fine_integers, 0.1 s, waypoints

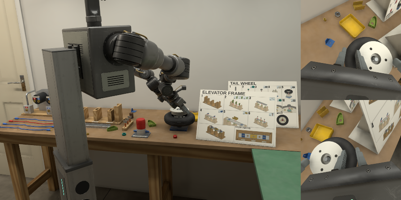R 612 72 940, 63 -11 -77, -15 -99 1, 29. L 637 237 939, 63 -9 -77, -15 -99 -1, 29. Base. Camera -381 -1099 1444, 51 81 -27, 84 -55 -5
61223,7169,93950,28886,-2204,10474,2944,63748,23692,93863,29077,-2191,10520,2902,0,0,0

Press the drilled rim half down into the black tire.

61085,7486,92704,28977,-2160,10513,3044,63691,23436,92646,28929,-2276,10567,3002,0,1,-7
